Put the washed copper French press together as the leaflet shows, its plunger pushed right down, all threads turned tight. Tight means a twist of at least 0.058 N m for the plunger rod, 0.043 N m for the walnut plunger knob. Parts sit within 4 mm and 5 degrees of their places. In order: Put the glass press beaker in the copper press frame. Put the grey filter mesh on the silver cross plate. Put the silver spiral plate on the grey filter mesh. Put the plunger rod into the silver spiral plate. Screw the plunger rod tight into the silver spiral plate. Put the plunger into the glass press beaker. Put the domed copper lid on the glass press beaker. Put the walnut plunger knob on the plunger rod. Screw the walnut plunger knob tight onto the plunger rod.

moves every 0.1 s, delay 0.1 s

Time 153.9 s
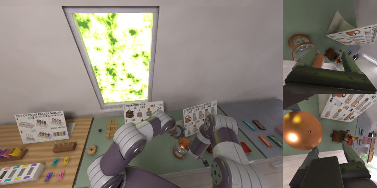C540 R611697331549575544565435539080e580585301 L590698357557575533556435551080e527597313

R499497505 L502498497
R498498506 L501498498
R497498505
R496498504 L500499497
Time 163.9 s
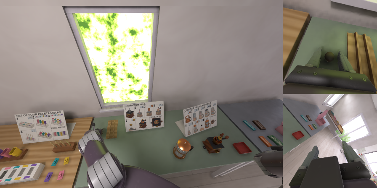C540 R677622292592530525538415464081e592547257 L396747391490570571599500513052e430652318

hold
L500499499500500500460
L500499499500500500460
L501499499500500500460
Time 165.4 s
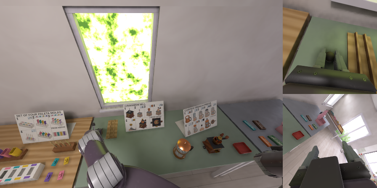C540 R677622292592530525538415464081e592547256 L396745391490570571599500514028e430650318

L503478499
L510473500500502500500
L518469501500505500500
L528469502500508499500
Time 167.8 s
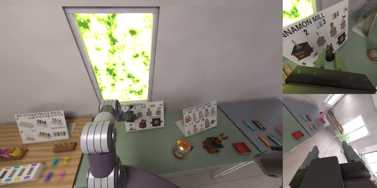C540 R677623292592530525538415464081e591548256 L500690387551570550569501428028e471589325

L550499469500516499500
L550499469500516500500
L550499469500516500500
L550500469500516499500
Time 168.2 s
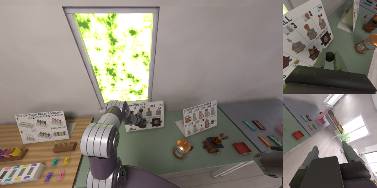C540 R677623292592530525538415463081e591548256 L519689377560570539554501416028e478588323

L549499469499515499500
L548499469499515499500
L548499469500516499500
L548499469500516499500
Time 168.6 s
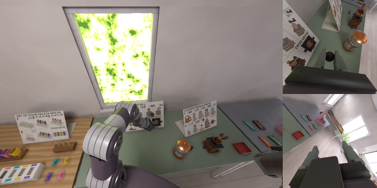C540 R676623292592530525538415463081e591548256 L542690363568570523532500405028e491588320

L548499469500516500500
L548499469500515500500
L548499469500515499500
L547499470499515499500
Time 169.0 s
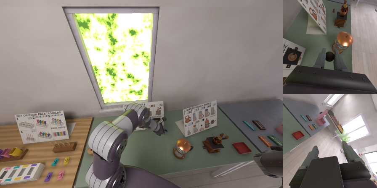C540 R676623292592530525538415463081e591548256 L560690352571570510514501401028e500588318

L546499473499515499500
L541499477500513500500
L534499482500511500500
L524498488500508499500
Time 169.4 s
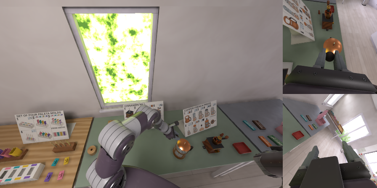C540 R676623292592530525538415463081e591548256 L580690342571570494492500400028e513592316

L515498492500505499500
L506498496
L501499498500501500500
hold
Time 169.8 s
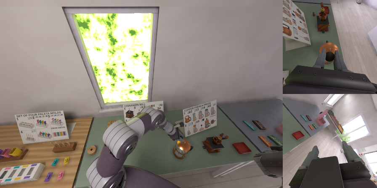C540 R676623292592530525538415463081e591548256 L584690340571570491487500401028e515593316

hold
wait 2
L498499500
L497499500
hold
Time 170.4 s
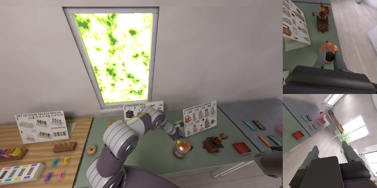C540 R676623292592530525538415463081e591548256 L584690340571570491487500401028e515593316

hold
hold
Re497504497 L501500499
L505500498
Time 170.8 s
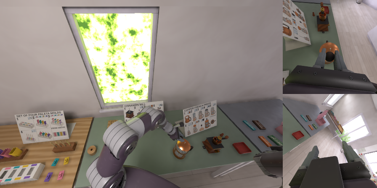C540 R676623292592530525538415463081e591547256 L584690340571570491487500401028e515592316

L511501496
L515502495
L517505494
L516505495
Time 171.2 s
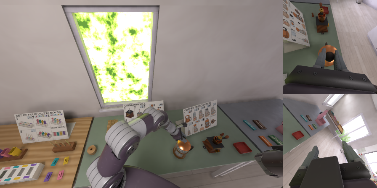C540 R676621292592530525538415464081e590547256 L591690339571570491487500401028e519594315

L511505497
L506505498
L501504498500500499500
L499502499
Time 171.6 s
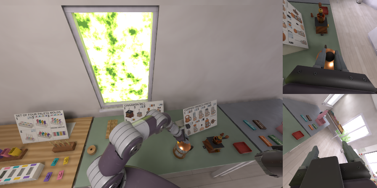C540 R676621292592530525538415464081e589547256 L595692338571570491487500401028e521597315

L498501499
hold
hold
hold
hold
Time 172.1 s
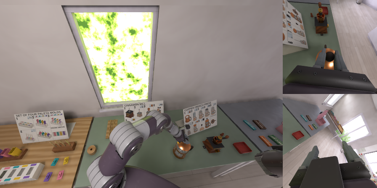C540 R676621292592530525538415463081e590547256 L595693338571570491487500401028e521598315

hold
L499500499
L499502499
L499504499
L499505500
L499505500
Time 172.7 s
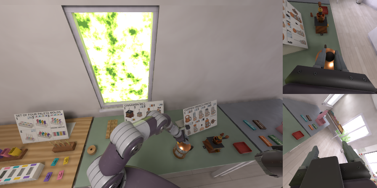C540 R676621292592530525538415463081e590547256 L595694338571570491487500401028e522599315

L498505499
L498503499
L498499499
hold
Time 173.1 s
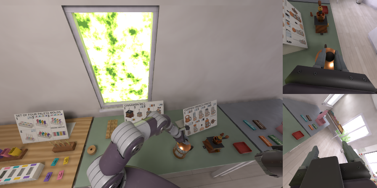C540 R676621292592530525538415463081e590547256 L595696338571569491487500401028e522601315

hold
hold
hold
hold
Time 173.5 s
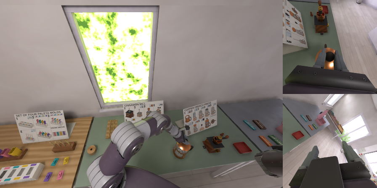C540 R676621292592530525538415464081e590547256 L595696338571570491487500401028e522600315

L499499499500500500524
hold
hold
hold
hold
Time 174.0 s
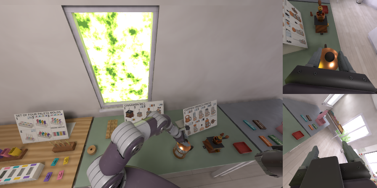C540 R676621292592530525538415463081e590547256 L595696338571570491487500401052e522600315

hold
R494501505497497501500 L498497500
R489505513494493502466 L498494500
R480509524489487504500 L498488499
R472513533484482505500 L497483499500500501500
R462517542479475506500 L491478499499499501500
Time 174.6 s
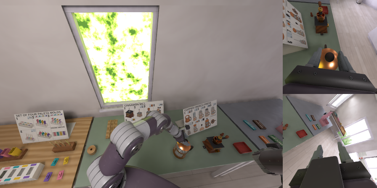C540 R672624297588536531544413475046e588546256 L595693338571570491487500401052e521598315

R454520547475470506500 L484475500498498502500
R449520548473467504500 L474476502497496503500
R447519546474464502500 L465478505496494504500
R446519542475463501500 L455481506495492505500
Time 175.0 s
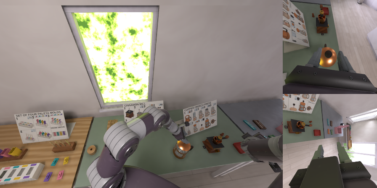C540 R652633318567557548548418532047e584545261 L587683338569572492492497400052e515585314

R446518538475463500500 L449484507494490505500
R445521533475462499500 L447485509494489505500
R446526528476462499500 L448485510495489504500
R446536522475461501500 L448485511496488503500
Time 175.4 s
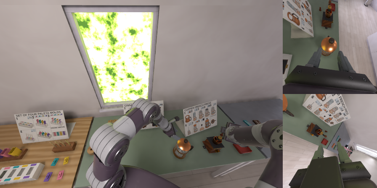C540 R631643333540576552516438577047e582546268 L567676342566575496507489401052e503573313

R447544515474462502500e500521529 L449485512497487503500e483488500
R448552508474462502500 L448484514497486502500
R450556504474463502500 L448482516498485502500
R455556501475463503500 L448481518499484501500
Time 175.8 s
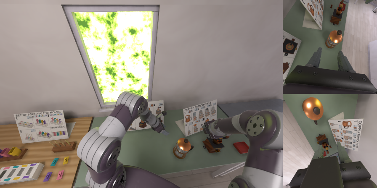C540 R610662338515593534470471591047e582555282 L545668347564577506527485405052e491563311

R461552499477464503500 L448482519500484501500
R468545498482469503500 L447482520501483500500
R476535498486475503500 L447481521502482500500
R485524498491482502500 L445480522503482500500
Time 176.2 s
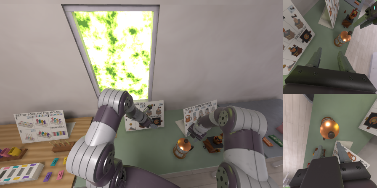C540 R597681338503599510433495574047e581567294 L526662354561577519546486412052e482558306

R491515498495488501500 L443479524504482501500
R496507498498494501500 L442479524505482501500
L443479524506482501500e482490491
L449481521505484501500e485491494
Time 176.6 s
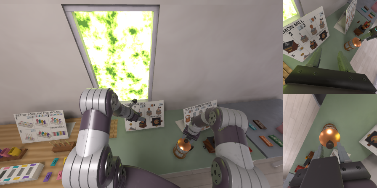C540 R592689338500600500420500560047e581574300 L500652365553574541569490428052e471552300

R500499500e501499500 L456484517505487502500e488491498
Re499502498 L468489512504491502500
L479493507503494501500
L490496503
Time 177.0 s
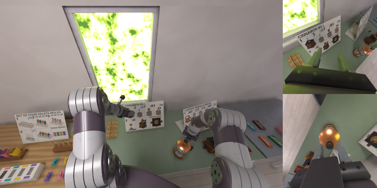C540 R592690338500600500420500560047e581575300 L484647372544572553580495440052e467551298

hold
L499499499
hold
L500499499
R500502499
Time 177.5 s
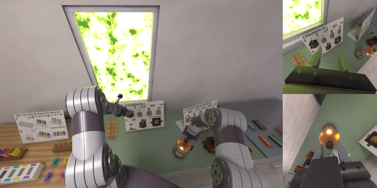C540 R592689338500600500420500560047e580575300 L482647372543572555581496441052e467551298

R500505499
R501509500
R501513500
R501515500
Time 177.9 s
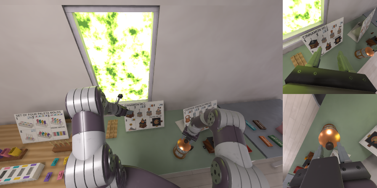C540 R592692339500600500420500560047e581578301 L482647372543572555581496441052e467551298

R501515500
R501511501
R501507500500500499460
R500503499500500499460
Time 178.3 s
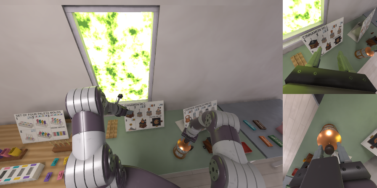C540 R593698339500600500420500560047e582582303 L482647372543572555581496441052e467551298

R500501498500500500460
R500500498500500500490
R500500499500504500490
R500500499500525500490
